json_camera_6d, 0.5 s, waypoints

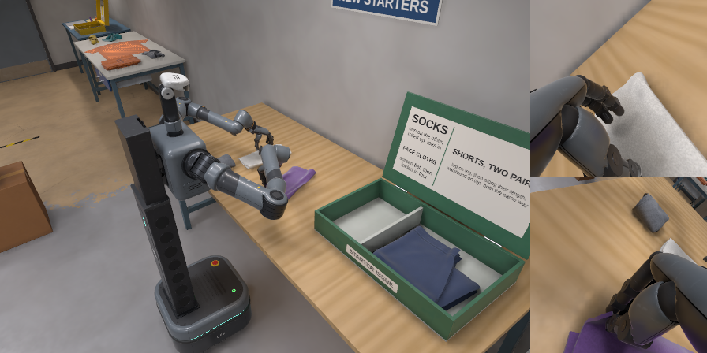R 7 38 1800, 10 85 51, -67 -32 67, 0, tips 16 33 123, 24 49 125, 6 47 124, -13 48 121. L -7 -167 2034, 6 82 57, -86 33 -39, 62, tips 16 -8 124, 27 -86 125, 6 -86 125, -16 -86 121. Base. Camera 1076, -6 -83 -56
{"right": {"position": [0.007, 0.038, 1.800], "rotation": [-0.735, 0.411, -0.540, -0.671, -0.322, 0.668], "gripper": 0.000, "thumb": [0.016, 0.033, 0.123], "index": [0.024, 0.049, 0.125], "middle": [0.006, 0.047, 0.124], "ring": [-0.013, 0.048, 0.121]}, "left": {"position": [-0.007, -0.167, 2.034], "rotation": [0.512, 0.465, -0.722, -0.857, 0.333, -0.393], "gripper": 0.062, "thumb": [0.016, -0.008, 0.124], "index": [0.027, -0.086, 0.125], "middle": [0.006, -0.086, 0.125], "ring": [-0.016, -0.086, 0.121]}, "base": [0.000, 0.000, 0.000]}

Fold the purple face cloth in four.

{"right": {"position": [0.019, 0.029, 1.779], "rotation": [-0.724, 0.411, -0.554, -0.683, -0.318, 0.657], "gripper": 0.000, "thumb": [0.023, 0.074, 0.102], "index": [0.022, 0.025, 0.111], "middle": [0.006, 0.035, 0.117], "ring": [-0.013, 0.048, 0.121]}, "left": {"position": [-0.007, -0.167, 2.034], "rotation": [0.512, 0.465, -0.722, -0.857, 0.333, -0.393], "gripper": 0.062, "thumb": [0.016, -0.008, 0.124], "index": [0.027, -0.086, 0.125], "middle": [0.006, -0.086, 0.125], "ring": [-0.016, -0.086, 0.121]}, "base": [0.000, 0.000, 0.000]}
